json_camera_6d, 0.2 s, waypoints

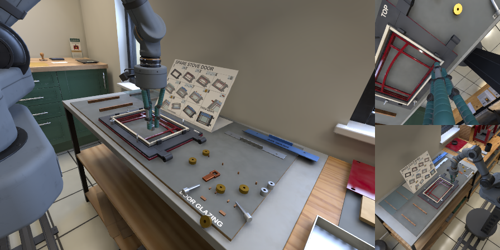R -126 -3 647, -6 90 43, 56 39 -73, 16. Base. Camera 385, 7 -90 -43
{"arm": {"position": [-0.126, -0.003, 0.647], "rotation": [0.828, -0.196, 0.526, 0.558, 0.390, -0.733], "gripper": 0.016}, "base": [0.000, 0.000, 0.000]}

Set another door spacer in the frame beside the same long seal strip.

{"arm": {"position": [-0.159, -0.003, 0.642], "rotation": [0.944, -0.082, 0.321, 0.324, 0.429, -0.843], "gripper": 0.000}, "base": [0.000, 0.000, 0.000]}
